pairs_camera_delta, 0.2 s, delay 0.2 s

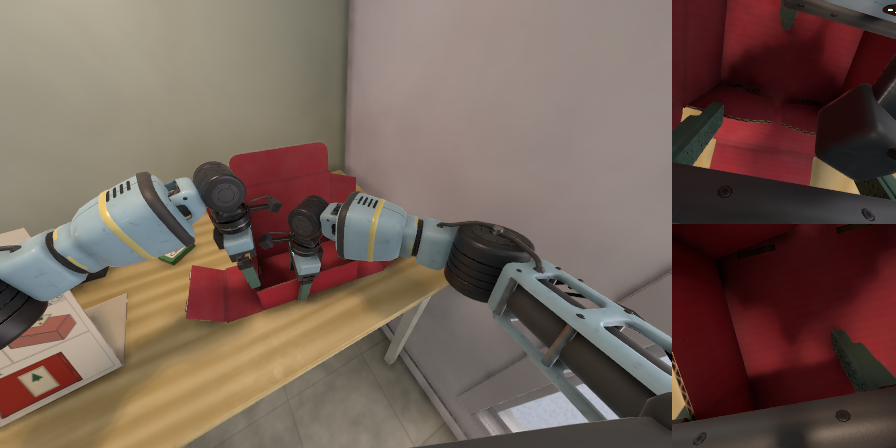R -98 145 580, -22 77 60, -36 -64 68, 86. L -198 91 527, 2 75 66, 36 61 -70, 108. Base. Camera 517, 0 -73 -68

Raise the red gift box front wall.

R: position x=+0 y=+8 z=+8 rotation rx=-1.0 ry=+0.0 rz=-0.1 grip=-2 | L: position x=+0 y=+11 z=+8 rotation rx=+0.4 ry=-0.3 rz=+0.3 grip=-1 | base forward=+0 left=+0 turn_left=+0.0
